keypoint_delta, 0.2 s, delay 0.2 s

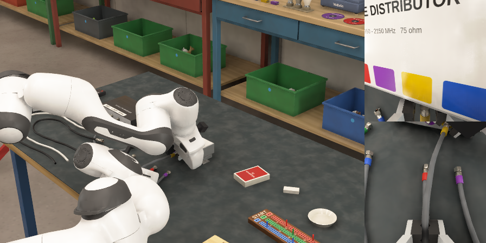R -166 932 1574, 41 60 68, 85 0 -52, 6. L -46 929 1693, -12 88 46, 58 44 -68, 21. Camera 968, -1 44 90, 100 3 0

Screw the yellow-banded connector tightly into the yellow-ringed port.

R501501500504499499496499503 L472491535558508429547537442
